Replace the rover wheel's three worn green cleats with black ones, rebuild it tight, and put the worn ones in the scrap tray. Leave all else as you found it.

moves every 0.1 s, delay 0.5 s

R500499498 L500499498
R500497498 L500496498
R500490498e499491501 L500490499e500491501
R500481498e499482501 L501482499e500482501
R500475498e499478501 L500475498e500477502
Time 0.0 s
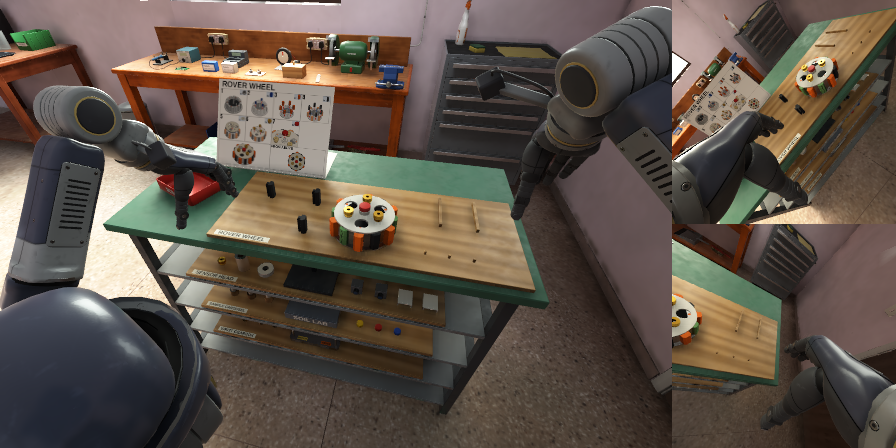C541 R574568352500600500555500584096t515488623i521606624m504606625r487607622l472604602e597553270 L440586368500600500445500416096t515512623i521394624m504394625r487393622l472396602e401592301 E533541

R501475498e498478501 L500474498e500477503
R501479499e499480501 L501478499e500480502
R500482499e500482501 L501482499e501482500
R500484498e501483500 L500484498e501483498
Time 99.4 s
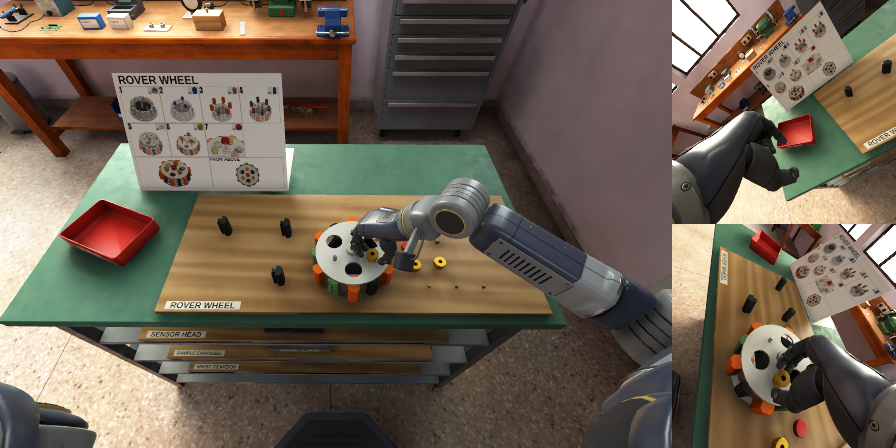C552 R519634338500600499425500566028t515525624i524568625m506569625r490540563l478540556e605597282 L375582316500600500499500400025t515481625i515425626m506456575r490460566l479461559e379588239 E500552

R501500498500545499500t500505500m500496500
R501500497500522498500t501500500i500496500m500495500
Rt501499500
R502500499t501505499i499499500m500498499
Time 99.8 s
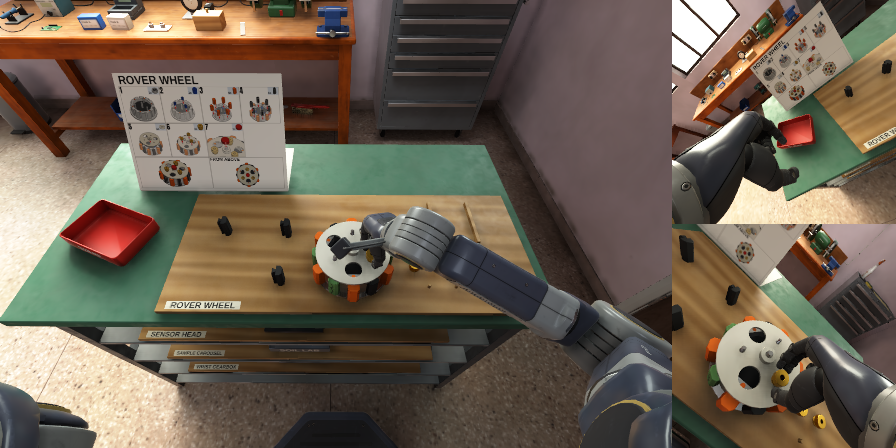C552 R519633338499600500494500600029t515525624i524569625m506569625r490541566l479539560e591608285 L375582316500600500500500400025t515481625i515425626m506456575r490460566l479461559e379588239 E500552

Rt501515496i499497499m500496498r500500498l500500498
Rt502523492i498493497m500493496r500500497l500500497
Rt502523492i498490497m499491496l501500497
R501499500500487500500i498489497m499489496r500500497l501500497e514496497
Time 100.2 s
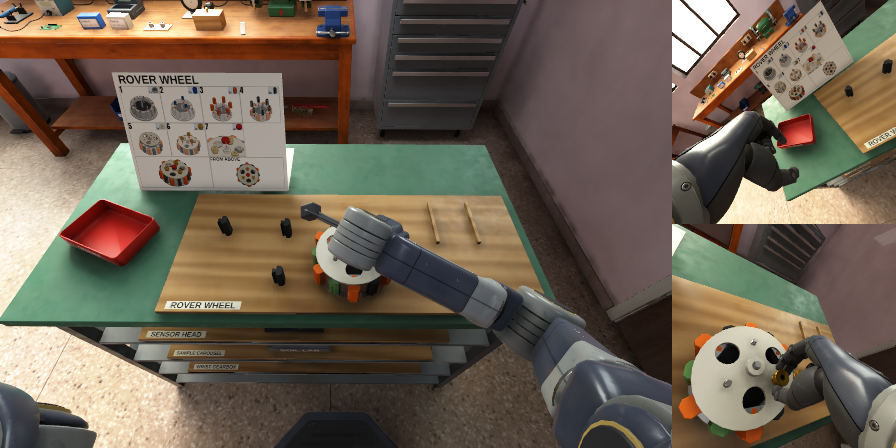C552 R519633338499600501554500584022t514528625i524565625m506565625r490541566l479539560e574612292 L375582316500600500500500400025t515481625i515425626m506456575r490460566l479461559e379588239 E500552

R502499500500463501500r500500497
R503499499500447501500m500490496l500500498e552491476
R502499499500442500500t502522492r500500497l500500498
R500499499500442500500e547478479
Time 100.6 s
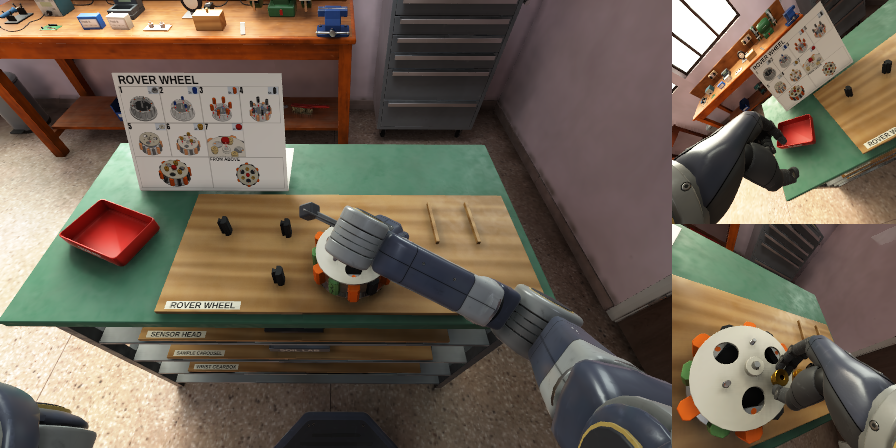C552 R519634338500600500554500584019t515530624i524564625m507564625r490541564l479539558e573612293 L375582316500600500499500400025t515481625i515425626m506456575r490460566l479461559e379588239 E500552

R500499498500445501500t500522493r500501497l500501498
R500499498500448501500
R500499498500451501500
R500500498499453501500t501521493i499489496r499501498l500501499
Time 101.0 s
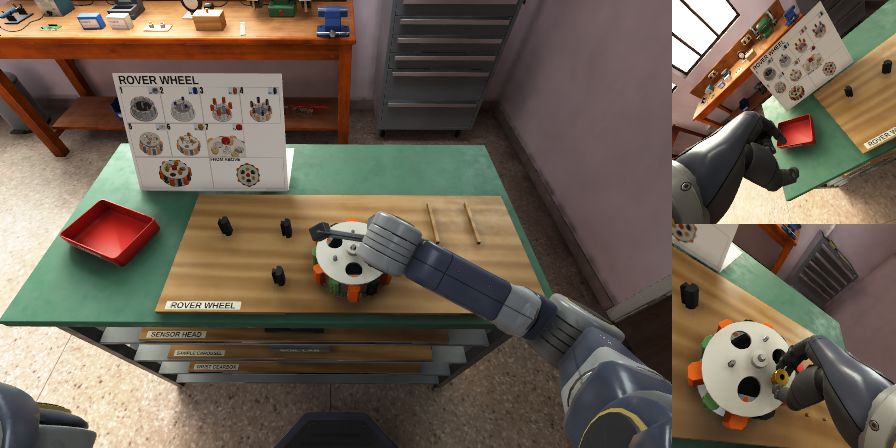C552 R519634338500600500510500599018t515530624i523564625m506562625r490540561l479539555e587609287 L375582316500600500499500400025t515481625i515425626m506456575r490460566l479461559e379588239 E500552

R500500498499452501500
R500499498499451501500
R500499498500449501500r500501499l500501499
R500500497500445501500
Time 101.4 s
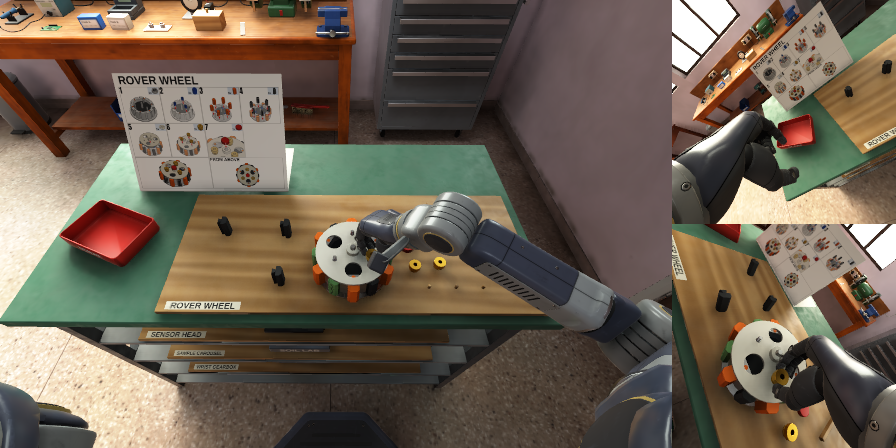C552 R519634338501600500433501574018t515531624i523564625m506563625r490541558l479540553e603599281 L375582316500600500500500400025t515481625i515425626m506456575r490460566l479461559e379588239 E500552

R500499497500443500500e465483540
R500499497500441500500
R501500497499441500500e454479537
R501499497499441499500
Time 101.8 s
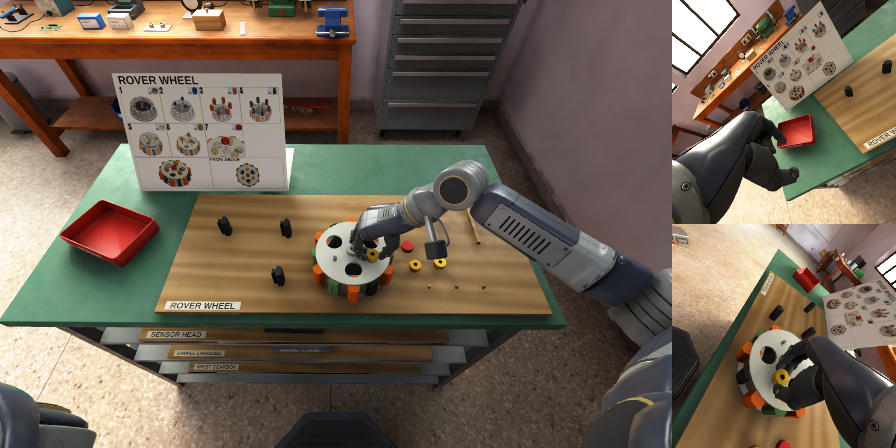C552 R519634338501600500401501511018t514531624i524564625m506563625r490542556l478541552e604591289 L375582316500600500500500400025t515481625i515425626m506456575r490460566l479461559e379588239 E500552

R501499497500451499500t502514496i499494498m500495498e461478523
R501499497500476500500t500503500i500499500m500499500
R502499497500504499500t499499500i500502500m500502500
R502500497500532499500t499499500i500503500m500503500
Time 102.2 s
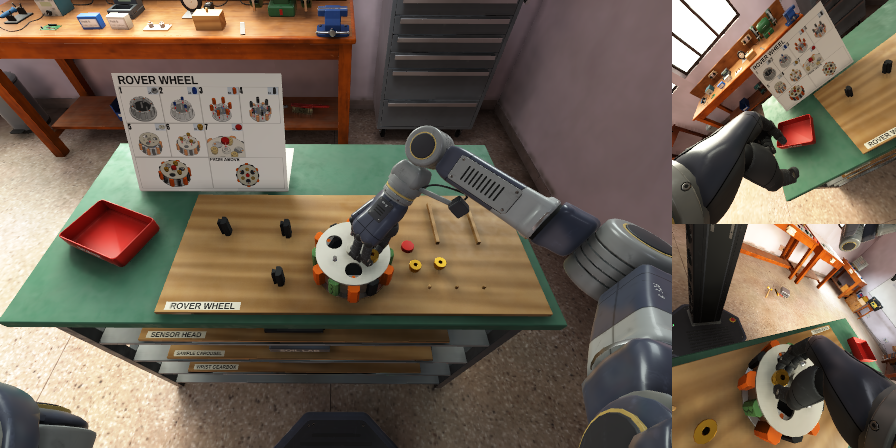C552 R519634338500600500427500432018t513531624i524563625m506563625r490543556l478542551e589584304 L375582315500600500500500400025t515481625i515425626m506456575r490460566l479461559e379588238 E500552

R502501498501551500500t500498499i500505500m500505500e540515478
R503500499500558500500i500503500
R502499499500559500500i500501500e545516465
R501500499500559500500t501498500r500498502l500499501
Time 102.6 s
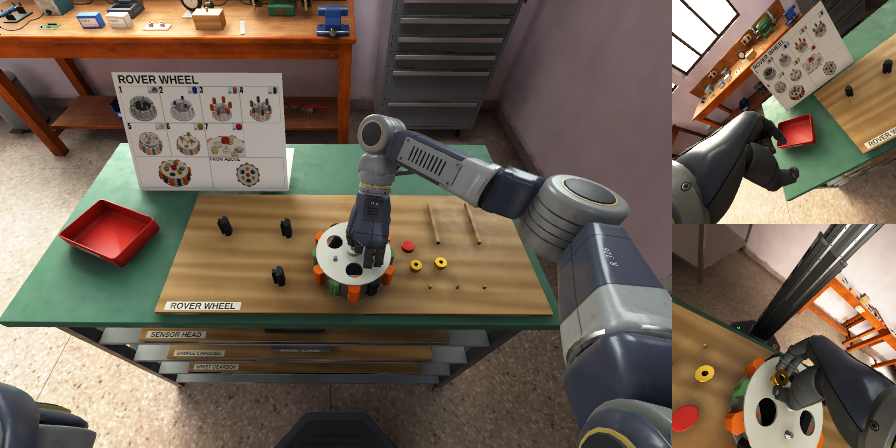C552 R519633338500600500483500401019t514529625i524563625m506563625r490543556l478542551e576576314 L375582315500600500500500400025t515481625i515425626m506456575r490460566l479461559e380588238 E500552

R500500499501557500500t502499500i500501500m500501500r500498506l501498505
R500499500501553500500r500500505l500499504e529506467
R500499500501550501500r500500503l500499503e519508472
R501499499501547501500r500500502l500500502e508519475
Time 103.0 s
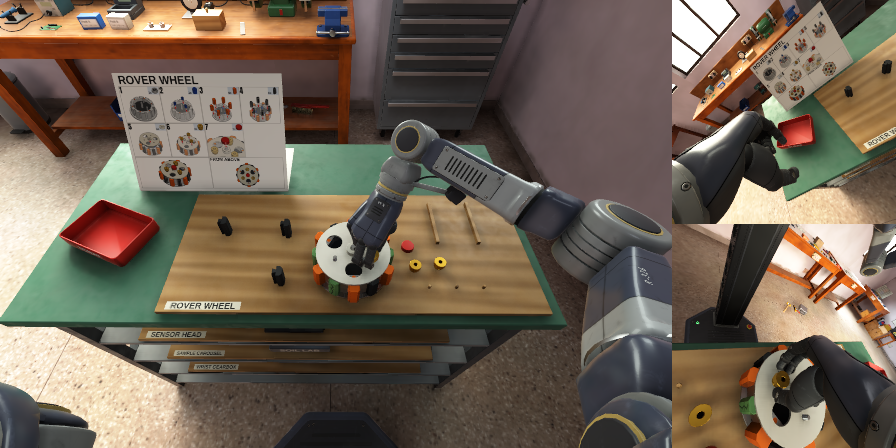C552 R519634337500600500428500431027t512526624i524568625m506567625r490543556l478542551e590582305 L375582315500600500499500400025t515481625i515425626m506456575r490460566l479461559e379588238 E500552

R500498499501545501500r500500502
R500499499501545500500r500500502l501500502
R500499499500546500500r500500502
R500499500500548500500r500500502l500500502
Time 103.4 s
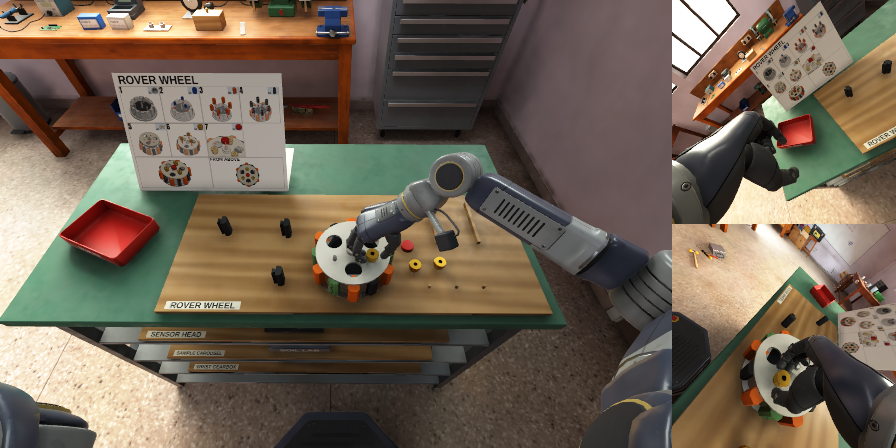C552 R519634338501600499400501509029t514525624i524568625m506569625r490541561l478540555e605587290 L375582316500600500499500400025t515481625i515425626m506456575r490460566l479461559e379588239 E500552

R500500500501552499500r500500502l500500502
R500500500501556499500t501502500i500499500m500497500r500499502l500499502
R501499499500557500500t501504500i500497500m500496500e447517526
R501500499500555499500m500496500
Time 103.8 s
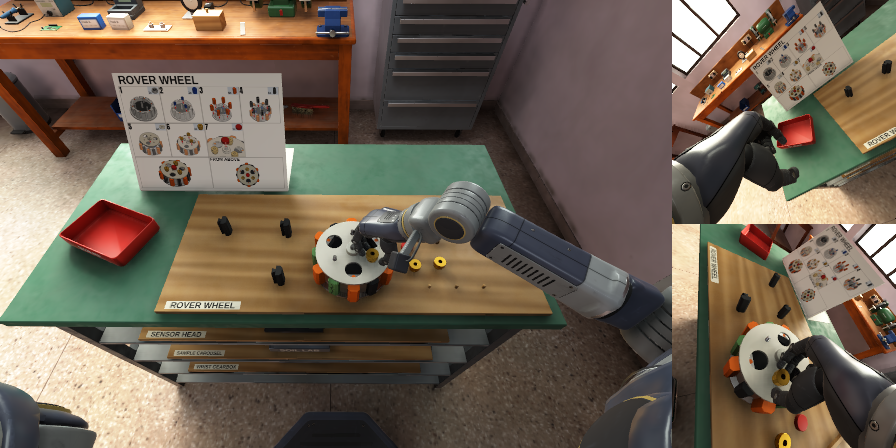C552 R519634337500600499430501571029t514525624i524569625m506569625r490541563l478540557e606595282 L375582316500600500499500400025t515481625i515425626m506456575r490460566l479461559e379588239 E500552

R501500498500538498500t500504500i500497500m500496500
R501500498500514499500t500499500i500497500m500496500
R502500499500482499500i500500501m501500500e517495496
R501500498500455499500t501507499i499499500m500497499r500500499l501500499
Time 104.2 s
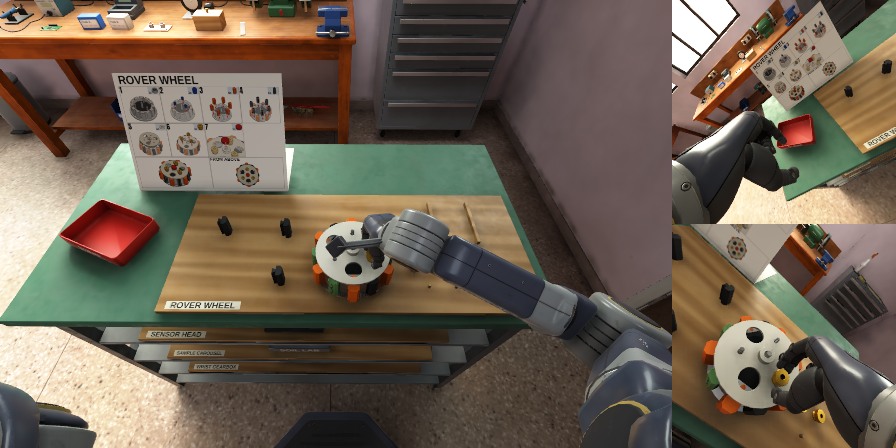C552 R519633338499600500500500600028t515525624i524568625m506568625r490541565l478539559e591606287 L375582316500600500500500400025t515481625i515425626m506456575r490460566l479461559e379588239 E500552

R501499498500444500500t501515496i499496498m500494497r500500497l501500497e553486476
R501499498499442500500t501518495i499493498m499492497
R501498499500445500500t500518494i499491497m500491496r500500497l501500497e544475481
R500498499500448501500t500518494i499489497m500490496r500500497l501501497
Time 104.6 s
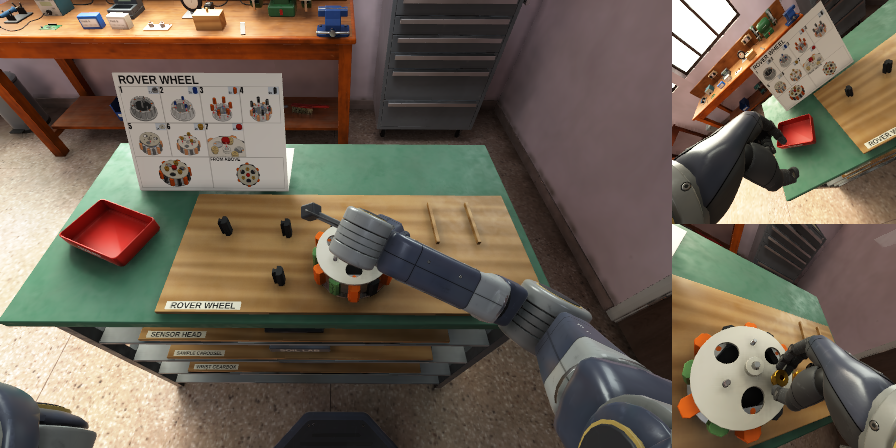C552 R519633338499600501553500585022t515528624i524565625m506564625r490540566l478539560e576610294 L375582316500600500500500400025t515481625i515425626m506456575r490460566l479461559e380588239 E500552

R500498498500451501500
R500498498500453501500r500500497l500500498
R500498498499454501500r500500497l500500498
R499497498499454501500l500500498
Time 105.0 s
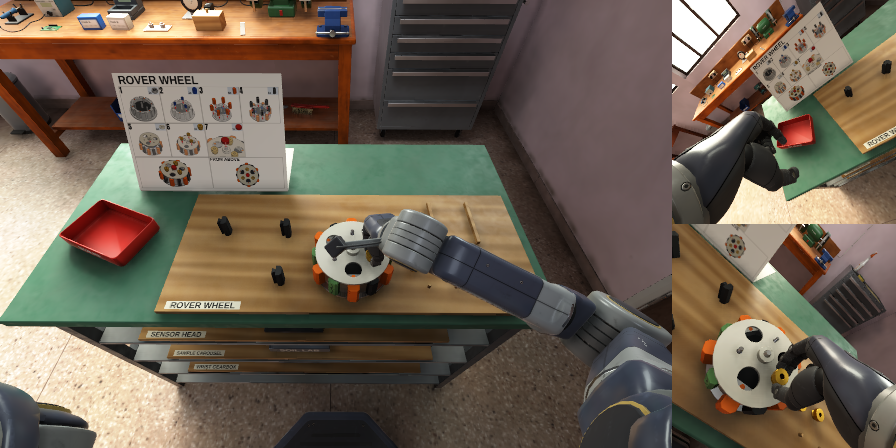C552 R519634338501600499479501598019t516531624i523566625m506563625r490540564l479539557e595604285 L375582316500600500499500400025t515481625i515425626m506456575r490460566l479461559e379588239 E500552

R500497497500453501500
R500497497500450501500r500501498l500501499
R500497497499445501500
R500497497499441500500e462484541
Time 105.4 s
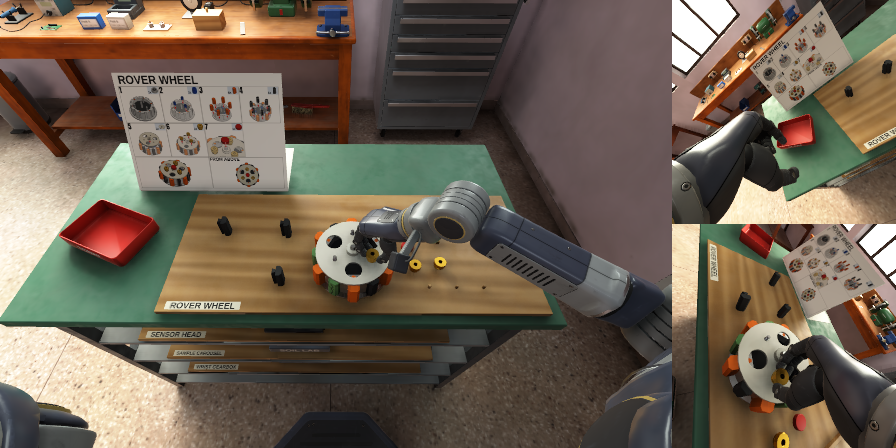C552 R519633338501600500418501558018t515531624i524565625m506563625r490540560l479540554e607592283 L375582316500600500499500400025t515481625i515425626m506456575r490460566l479461559e379588238 E500552

R500497497499440500500t503518494i498491497r499501499l500501499
R500498497499441500500e452479537
R500498497499441500500
R501497497499452500500r500502499
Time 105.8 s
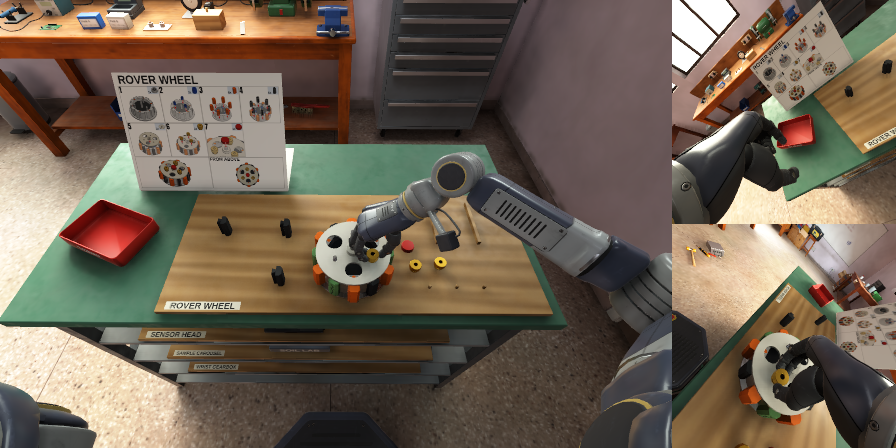C552 R519633338501600501400501490018t515531624i524565625m506564625r490540558l479540552e602587292 L375582315500600500500500400025t515481625i515425626m506456575r490460566l479461559e379588238 E500552

R501497497499475499500
hold
hold
hold
